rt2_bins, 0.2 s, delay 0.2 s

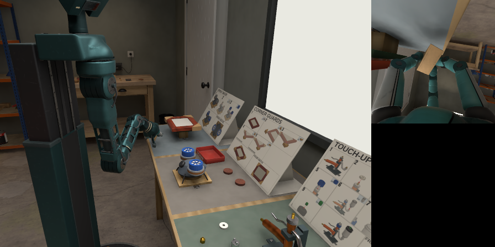R 141 486 70, -14 84 -53, -97 -1 25, 22, tips 0 -33 158, 11 6 152, -11 6 153. Base. Camera 507 -848 609, -12 94 -33, 99 13 0

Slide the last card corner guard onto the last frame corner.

0 131 125 131 141 144 109 242 128 128 128 128 128 128 128 128 128 128 128 128
